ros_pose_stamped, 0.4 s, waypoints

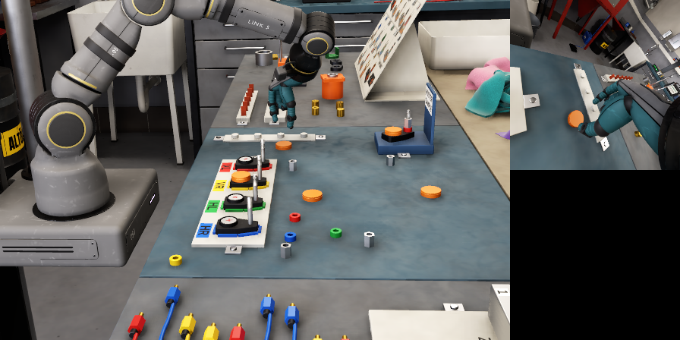R 438 222 62, 0 -1 -100, -58 82 0, 28, tips 13 11 104, 12 68 105, 6 36 62. Base. Camera 504 -1091 469, -9 93 -37, 100 8 -4
pose: {position: {x: 0.4384, y: 0.2222, z: 0.0623}, orientation: {x: 0.303, y: -0.953, z: 0.003, w: 0.002}}
gripper: {position: 0.0283}
thumb: {thumb_x: 0.0128, thumb_y: 0.0112, thumb_z: 0.1043}
index: {index_x: 0.0124, index_y: 0.0678, index_z: 0.1055}
middle: {middle_x: 0.0057, middle_y: 0.0365, middle_z: 0.0619}
base: {forward: 0.0000, left: 0.0000, turn_left: 0.000}

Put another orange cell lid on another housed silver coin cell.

pose: {position: {x: 0.4398, y: 0.2253, z: 0.0121}, orientation: {x: 0.307, y: -0.952, z: 0.001, w: -0.001}}
gripper: {position: 0.0280}
thumb: {thumb_x: 0.0129, thumb_y: 0.0108, thumb_z: 0.1043}
index: {index_x: 0.0125, index_y: 0.0680, index_z: 0.1055}
middle: {middle_x: 0.0057, middle_y: 0.0365, middle_z: 0.0620}
base: {forward: 0.0000, left: 0.0001, turn_left: 0.000}
